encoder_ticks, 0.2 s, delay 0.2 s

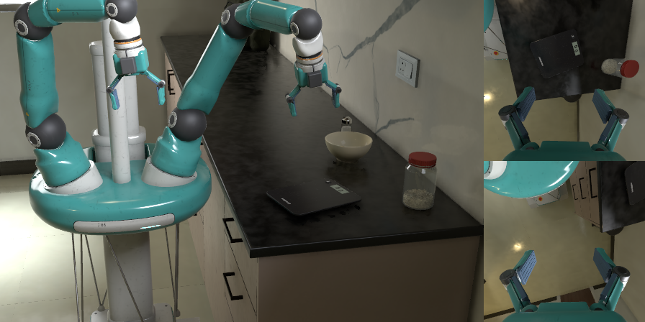R joints -49 22 79 -9 89 62, 353 53 323, 0 12 -99, 21 97 11, 96. L joints 18 8 76 -34 98 -25, 352 485 288, -21 20 -96, 9 98 18, 96. Torso joints 509. Camera 1849 3 770, -91 18 -37, 19 98 0
1487,2302,2943,1947,3063,2754,96,2257,2135,2908,1662,3161,1767,96,509

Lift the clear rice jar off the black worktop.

1467,2268,3026,1983,2947,2921,96,2292,2258,2866,1490,3160,1698,96,509
